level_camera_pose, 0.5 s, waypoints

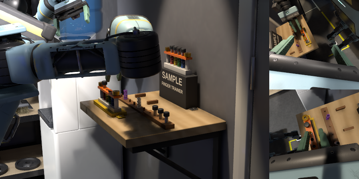R -77 332 1431, -19 79 58, 95 0 32, 27. L -228 183 1614, 14 61 -78, -91 38 14, 110. Camera 443, -1 25 97, 100 2 0
R481583608481579558595500532027 L443546654514561422409538514110

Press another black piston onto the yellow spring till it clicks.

R513588578506580560600500490027 L443546653514561422409538514110
